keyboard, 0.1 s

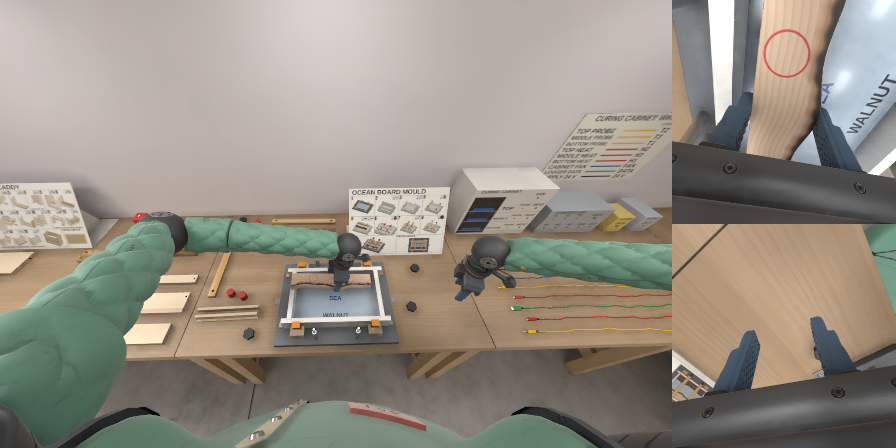R 408 690 358, 0 100 0, -36 0 -93, 51. L 0 756 429, -16 99 -1, 3 0 -100, 58. Base. Head 0 46. Camera 831, 0 72 69, 100 0 0

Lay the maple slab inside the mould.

L> f8 x10
